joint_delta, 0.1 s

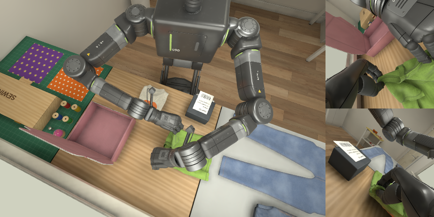R joints 85 40 -90 111 101 -34 -28, 419 19 87, 3 31 -95, 5 95 31, 0, tips 14 45 122, 22 56 126, 3 56 125, -13 48 122, -27 51 110. L joints 84 16 -69 70 87 -70 -49, 587 -16 106, 21 5 -98, 7 100 7, 0, tips 17 -43 122, 22 -58 126, 4 -56 124, -13 -52 122, -27 -54 110. Torso joints 207. Base. Camera 613 -1 779, -36 -8 -93, -19 98 -1

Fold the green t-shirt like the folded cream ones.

R497502500500501501496500t505528485i498478490m502489495r500500500l500500500 L499498499498499501500500t500490496i498511496m500503499r500500500l500500500 B500500500
